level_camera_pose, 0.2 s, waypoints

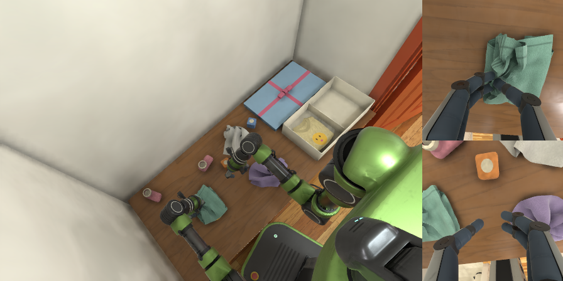R -51 1153 384, -5 100 -4, 85 6 53, 30, tips 0 -24 145, 12 23 147, -12 23 147. L -245 1197 226, 0 100 0, 74 0 67, 0, tips 0 9 145, 12 -4 147, -12 -5 146. Base. Camera 1257, -13 89 43, 99 15 0
R487788346495600496585506553030t500500500i500500500m500500500 L439799307500600500574500567000t500500500i500500500m500500500 B500500500

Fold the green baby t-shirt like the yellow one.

R476790337491599494580511559030 Lt500477488i500518490m500518490
